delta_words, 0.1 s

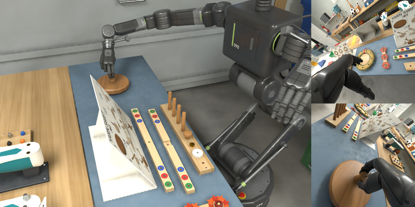R -233 775 1367, -2 100 -2, 4 -2 -100, 20, tips 16 29 124, 23 64 125, 7 64 126, -10 43 56, -22 42 51. L 362 468 652, -1 100 0, 70 0 71, 96, tips 15 12 123, 21 -106 124, 4 -106 125, -13 -107 122, -28 -104 102. Base. Camera 852, 0 58 82, 100 0 0

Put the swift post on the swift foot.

R down 2 tipaway 1 cw 13 tipright 1 close 15t502523493i499490497m499487495r500500500l500500500 L right 0 B500500500
